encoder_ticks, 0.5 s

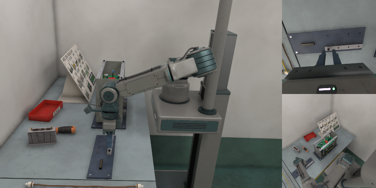R joints 83 -68 108 111 74 66 -6, 379 356 54, 0 0 -100, 0 -100 0, 22. Torso joints 504. Base. Camera 320 1250 639, -6 -92 -38, -100 4 6
2990,1277,3276,3307,2886,2801,1976,22,504,0,0,2048

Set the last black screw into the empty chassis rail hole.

2995,1267,3290,3308,2902,2789,1969,22,504,0,0,2048
